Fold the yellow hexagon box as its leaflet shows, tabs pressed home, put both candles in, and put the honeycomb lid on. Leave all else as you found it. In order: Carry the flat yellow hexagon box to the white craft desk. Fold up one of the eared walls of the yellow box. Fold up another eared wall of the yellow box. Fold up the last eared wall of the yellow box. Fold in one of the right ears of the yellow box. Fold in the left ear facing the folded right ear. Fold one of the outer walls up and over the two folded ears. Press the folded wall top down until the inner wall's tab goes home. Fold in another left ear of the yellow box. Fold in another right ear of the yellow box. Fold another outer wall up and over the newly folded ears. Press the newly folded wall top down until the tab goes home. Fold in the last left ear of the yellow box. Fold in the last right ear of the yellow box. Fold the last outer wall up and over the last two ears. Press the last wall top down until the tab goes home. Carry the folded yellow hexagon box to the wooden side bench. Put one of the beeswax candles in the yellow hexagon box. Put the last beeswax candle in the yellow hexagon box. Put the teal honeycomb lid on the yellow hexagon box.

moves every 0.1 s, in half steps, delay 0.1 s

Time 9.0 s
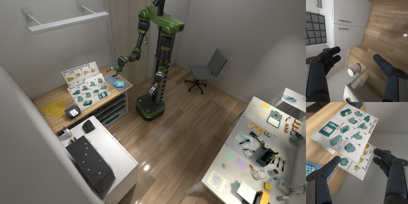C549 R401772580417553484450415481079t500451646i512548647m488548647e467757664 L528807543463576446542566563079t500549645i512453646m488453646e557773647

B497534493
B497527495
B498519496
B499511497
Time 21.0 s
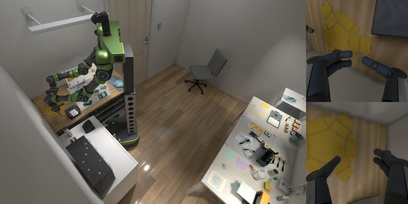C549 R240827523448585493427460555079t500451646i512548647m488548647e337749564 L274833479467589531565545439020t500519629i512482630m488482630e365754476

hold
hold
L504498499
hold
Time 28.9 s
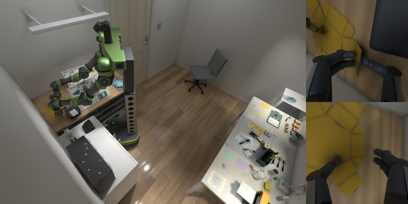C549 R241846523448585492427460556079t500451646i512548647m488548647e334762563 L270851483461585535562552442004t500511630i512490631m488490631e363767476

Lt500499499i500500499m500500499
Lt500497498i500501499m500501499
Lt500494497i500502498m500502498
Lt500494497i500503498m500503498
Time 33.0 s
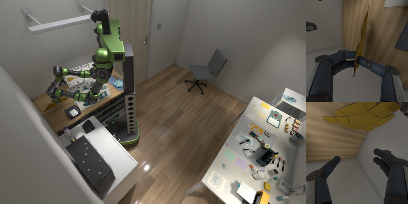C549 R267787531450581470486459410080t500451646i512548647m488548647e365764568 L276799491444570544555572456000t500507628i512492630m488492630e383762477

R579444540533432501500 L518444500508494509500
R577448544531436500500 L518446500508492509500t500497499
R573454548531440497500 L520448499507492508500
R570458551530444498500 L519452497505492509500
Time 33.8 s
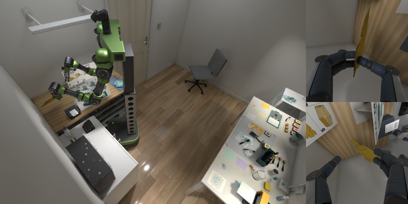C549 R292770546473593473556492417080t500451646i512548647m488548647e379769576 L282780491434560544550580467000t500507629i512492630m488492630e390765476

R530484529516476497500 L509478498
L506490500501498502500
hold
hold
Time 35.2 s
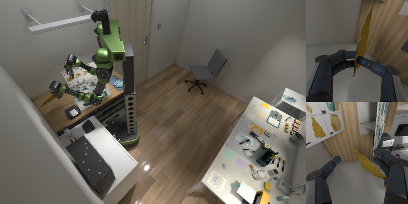C549 R298767552479596480569500428080t500451646i512548647m488548647e382770578 L283776491431558544549582469000t500507629i512492630m488492630e391766476

L525498489505496509500
L537498484506494513500
L541496483509492516500
L544494481510492518500
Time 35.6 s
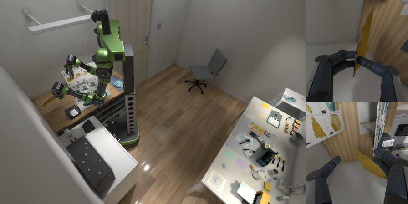C549 R298767552479596480569500428080t500451646i512548647m488548647e382770578 L287776489427553544545585473000t500507629i512492630m488492630e397767476

L546494477510490518500
R503500500 L548492470510490518500
L551488464510490518500
L551484459509492516500
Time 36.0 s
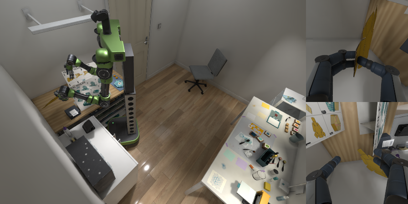C549 R298767552479596480569500428080t500451646i512548647m488548647e382770578 L295775484419542542537591481000t500507629i512492630m488492630e409770476

L550480454506492513500
L546478450
L545476448
L544474447
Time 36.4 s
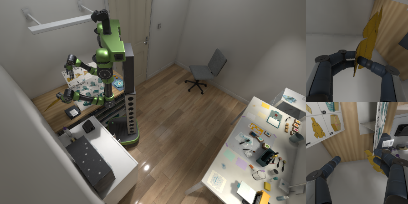C549 R299767552479596480569500428080t500451646i512548647m488548647e382770578 L303771476415535540531594485000t500507629i512492630m488492630e420771477

L548476448
L551478451499504498500
L556482457
L561488466500506500500
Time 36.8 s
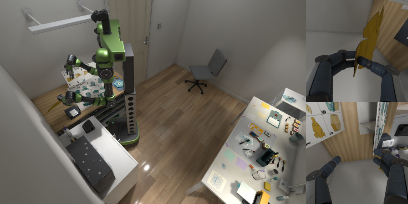C549 R298767552479596480569500428080t500451646i512548647m488548647e382770578 L311767467416535541532594485000t500507629i512492630m488492630e423772477

L563494472501508502500
L562498481503508503500
L561500485502508506500
L559504492501508504500
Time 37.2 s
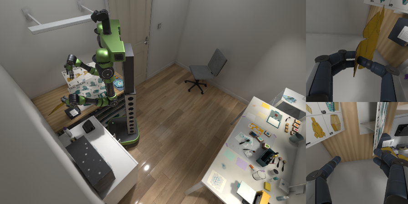C549 R299767552479596480569500428080t500451646i512548647m488548647e382770578 L322766462417534544530594484000t500507629i512492630m488492630e427772480

L554504493503508503500
L549504495503506503500
L541504496
L528502499501504502500
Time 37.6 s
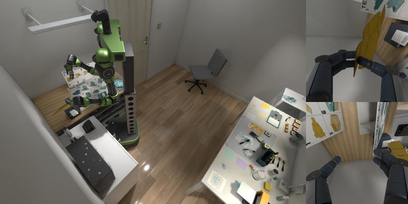C549 R299767552479596480569500428080t500451646i512548647m488548647e382770578 L332767461418531548527595484000t500507629i512492630m488492630e432771484

hold
hold
hold
hold
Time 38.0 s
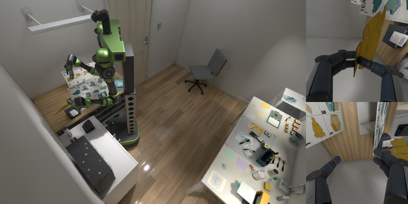C549 R299767552479596480569500428080t500451646i512548647m488548647e382770578 L334767460419531550527595484000t500507629i512492630m488492630e434771486

Lt500498499i500505497m500505497 B495501501
B486502502
B476503504
B467505506
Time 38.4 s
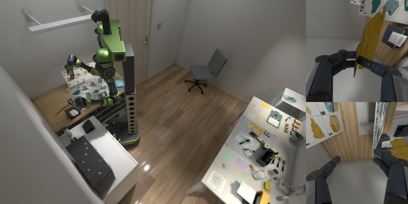C549 R301768552480596480569499428080t500451646i512548647m488548647e384770578 L337768460419531549527595484000t500508629i512493630m488493630e436771486

B458506507
B450507508
B444508510
B440509511
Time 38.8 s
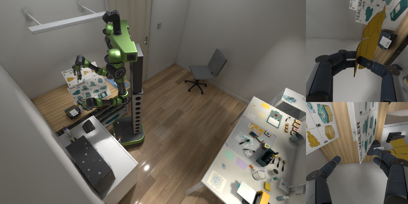C549 R322767551480596479571500430080t500451646i512548647m488548647e402770579 L360767460418531547527595485000t500508629i512493630m488493630e455771489

B437509511
B434509511
B433509511
B434509511
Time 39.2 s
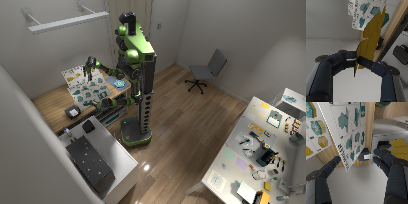C549 R350767550481596478574500432080t500451646i512548647m488548647e428770581 L391767461416531545528595486000t500508629i512493630m488493630e485771492

B436509511
B440508511
B445507510
B452507508
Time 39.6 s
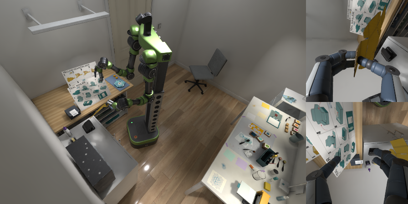C549 R378767551481596478576500435080t500451646i512548647m488548647e455770584 L422767463415531542528595487000t500508629i512493630m488493630e514771497

B459506507
B468505506
B477503504
B486502502
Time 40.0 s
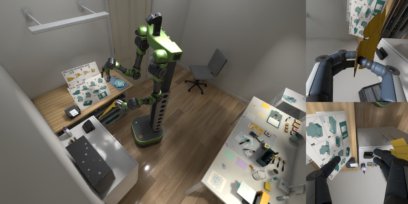C549 R395767551481596477577500436080t500451646i512548647m488548647e472770586 L440767464414531540528595487000t500508629i512493630m488493630e534771501

hold
B501502504
B503503509
B504505515
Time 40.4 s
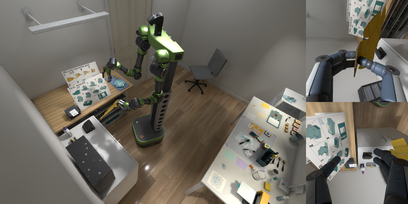C549 R396767550482596477578500437080t500451646i512548647m488548647e475770586 L443767464413531539529595488000t500508629i512493630m488493630e538771501

B505507520
B507510526
B508512532
B509514537
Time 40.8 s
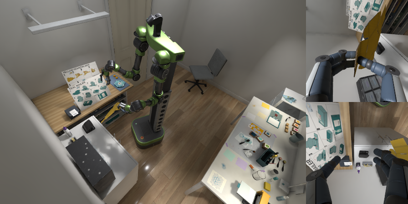C549 R395767537484596476582500443080t500451646i512548647m488548647e472770579 L448767454411531533529595490000t500508629i512493630m488493630e540771498

B510515541
B511517546
B512519551
B513520556
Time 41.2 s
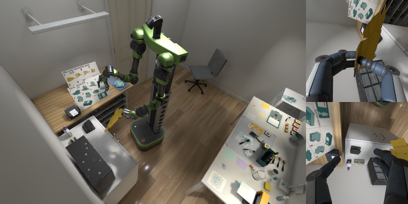C549 R396767511487596474589499454080t500451646i512548647m488548647e468770564 L459767435407531521531595494000t500508629i512493630m488493630e545771492

B514522560
B515524564
B516525567
B517526571
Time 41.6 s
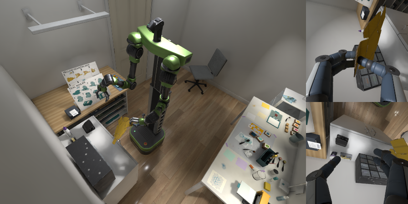C549 R404767475492596472596500471080t500451646i512548647m488548647e464770542 L480767413405531503531595500000t500508629i512493630m488493630e553771485

B518527574
B518528576
B518529578
B518530581
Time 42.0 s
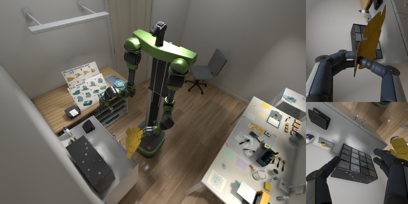C549 R422767434499596471600499494080t500451646i512548647m488548647e466770513 L511767391407531481530595507000t500508629i512493630m488493630e565771478

B519531583
B519531583
B519532584
B520532585
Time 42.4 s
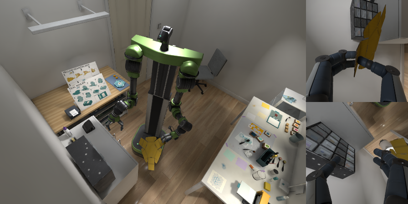C549 R453767395506596472598500519080t500451646i512548647m488548647e475770483 L550767376414531459528595514000t500508629i512493630m488493630e580771474

B520531585
B519531584
B519531583
B519531582
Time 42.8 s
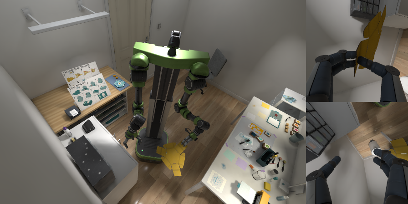C549 R494767365513596474590500544080t500451646i512548647m488548647e492770455 L592767371428531438523595521000t500508629i512493630m488493630e596771473

B519530581
B518530580
B518529577
B517528574
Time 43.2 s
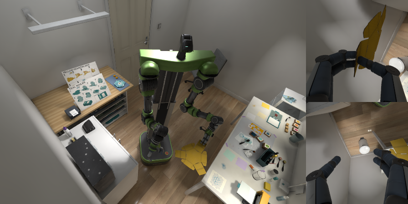C549 R539767346519596478576500565080t500451646i512548647m488548647e515770434 L632767377446531422517595526000t500508629i512493630m488493630e611771477

B517526571
B516525569
B515524565
B514522561
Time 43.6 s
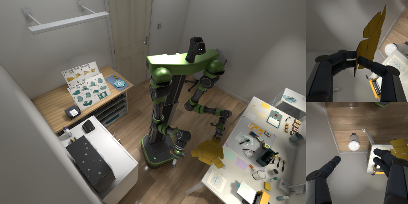C549 R581767340523596483560500580080t500451646i512548647m488548647e539770420 L665767390464531412511595529000t500508629i512493630m488493630e623771483

B514521557
B513519553
B512517548
B510515543
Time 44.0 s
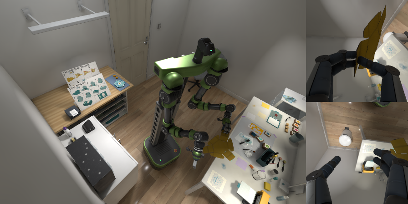C549 R614767341526596487546500589080t500451646i512548647m488548647e560770412 L689767405479531407506595530000t500508629i512493630m488493630e631771490

B509514537
B508512532
B507510528
B506508522
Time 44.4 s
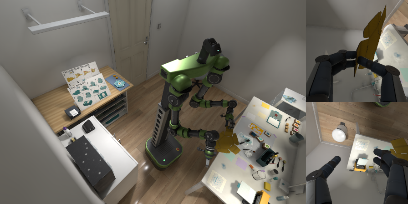C549 R635767345527596490536500593080t500451646i512548647m488548647e575770410 L703767417490531405503595531000t500508629i512493630m488493630e636771495

B504506516
B503504511
hold
hold
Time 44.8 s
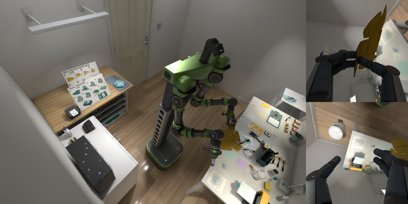C549 R644767348527596491531500595080t500451646i512548647m488548647e581770409 L708767422494531405501595531000t500508629i512493630m488493630e638771498

hold
hold
hold
hold
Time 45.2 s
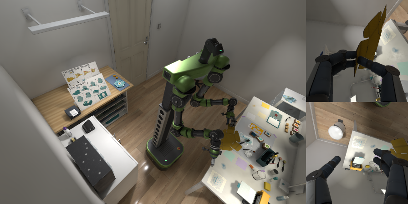C549 R643767347528596491531500595080t500451646i512548647m488548647e581770409 L707767422494531405501595531000t500508629i512493630m488493630e639771498

hold
B503501500
B512502500
B522504500
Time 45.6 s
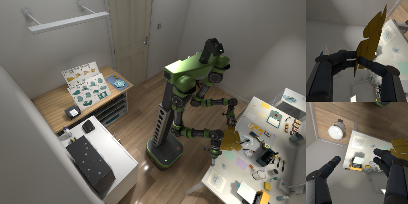C549 R644767347528596491531500595080t500451646i512548647m488548647e582770409 L708767422494531405501595531000t500508629i512493630m488493630e639771498

B532507500
B541509500
B548510499
B551511499
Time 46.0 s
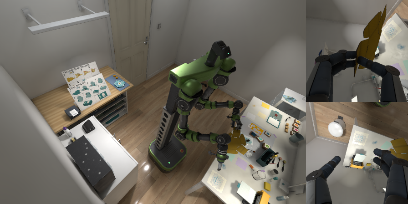C549 R656767338528596491531500595080t500451646i512548647m488548647e593770401 L720767412494531405502595531000t500508629i512493630m488493630e650771490

B553511500
B553511500
B551510500
B546510500
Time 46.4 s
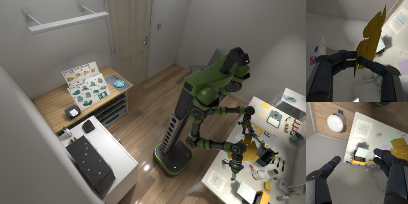C549 R676767323528596491532500595080t500451646i512548647m488548647e612770387 L740767397494531405501595531000t500508629i512493630m488493630e669771475

B541509500
B533507499
B524505500
B514503500
